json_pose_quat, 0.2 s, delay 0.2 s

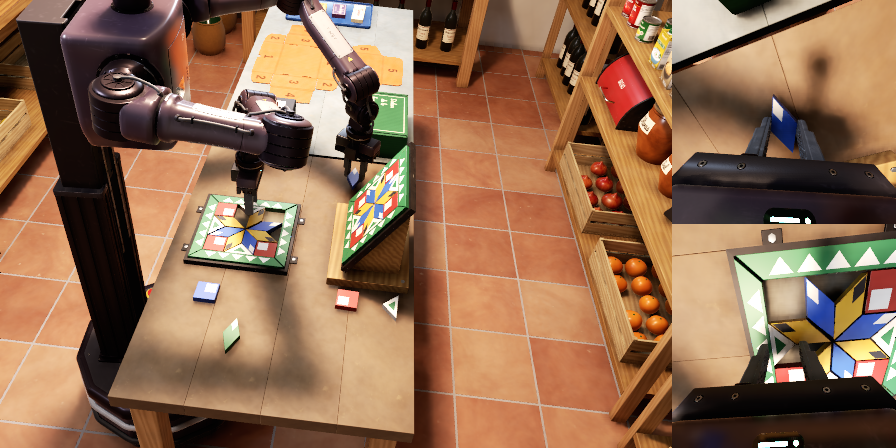R 279 3 43, 0 0 -100, -9 -100 0, 40. L 545 160 35, 1 1 -100, 88 -48 0, 33. Base. Camera 421 -1185 1073, 5 74 -67, 100 0 7
{"right": {"position": [0.279, 0.003, 0.043], "rotation": [0.001, 0.999, -0.045, -0.002], "gripper": 0.040}, "left": {"position": [0.545, 0.160, 0.035], "rotation": [0.001, -0.860, -0.510, -0.004], "gripper": 0.033}, "base": [0.000, 0.000, 0.000]}

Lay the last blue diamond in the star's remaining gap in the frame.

{"right": {"position": [0.297, -0.077, 0.056], "rotation": [0.002, 0.986, -0.165, 0.001], "gripper": 0.050}, "left": {"position": [0.479, 0.120, 0.062], "rotation": [-0.001, -0.836, -0.549, -0.003], "gripper": 0.027}}
